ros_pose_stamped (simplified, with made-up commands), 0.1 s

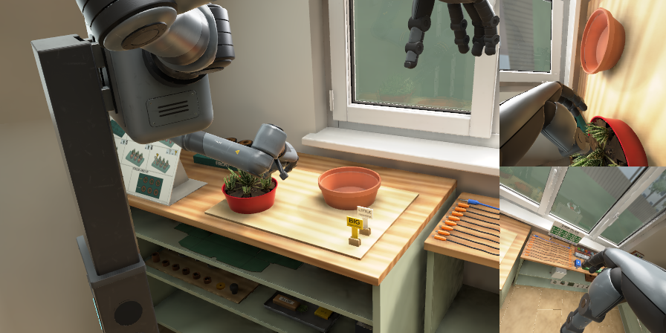R 382 -449 1361, 0 0 -100, 100 0 0, 96, tips 17 -13 122, 29 106 123, 6 107 125, -18 107 121. L 405 180 940, -14 65 -75, -98 -22 0, 50, tips 17 -14 124, 27 -80 125, 6 -80 125, -13 -40 67. Base. Camera -189 -998 1520, 37 84 -39, 89 -44 -10
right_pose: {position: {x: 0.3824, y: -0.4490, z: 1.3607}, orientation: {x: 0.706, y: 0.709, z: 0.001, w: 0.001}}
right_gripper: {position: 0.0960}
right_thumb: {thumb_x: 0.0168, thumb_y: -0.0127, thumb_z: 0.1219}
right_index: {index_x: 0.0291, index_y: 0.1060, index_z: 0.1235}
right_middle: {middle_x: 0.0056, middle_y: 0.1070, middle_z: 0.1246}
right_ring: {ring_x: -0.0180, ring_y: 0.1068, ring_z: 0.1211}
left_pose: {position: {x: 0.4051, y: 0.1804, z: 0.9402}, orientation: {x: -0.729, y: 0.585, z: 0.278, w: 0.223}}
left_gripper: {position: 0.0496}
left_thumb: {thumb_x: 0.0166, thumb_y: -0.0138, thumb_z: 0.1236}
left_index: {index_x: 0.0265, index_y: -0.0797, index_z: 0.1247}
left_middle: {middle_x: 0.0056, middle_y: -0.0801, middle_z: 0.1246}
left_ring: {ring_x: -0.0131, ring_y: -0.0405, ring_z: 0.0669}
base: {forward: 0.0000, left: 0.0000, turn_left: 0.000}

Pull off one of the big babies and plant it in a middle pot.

right_pose: {position: {x: 0.3825, y: -0.4484, z: 1.3609}, orientation: {x: 0.706, y: 0.709, z: 0.001, w: 0.001}}
right_index: {index_x: 0.0291, index_y: 0.1059, index_z: 0.1235}
left_pose: {position: {x: 0.4032, y: 0.1947, z: 0.9211}, orientation: {x: -0.741, y: 0.570, z: 0.283, w: 0.215}}
left_gripper: {position: 0.0415}
left_thumb: {thumb_x: 0.0166, thumb_y: -0.0182, thumb_z: 0.1236}
left_index: {index_x: 0.0265, index_y: -0.0747, index_z: 0.1247}
left_middle: {middle_x: 0.0056, middle_y: -0.0751, middle_z: 0.1246}
left_ring: {ring_x: -0.0132, ring_y: -0.0397, ring_z: 0.0664}
base: {forward: 0.0000, left: 0.0001, turn_left: 0.000}
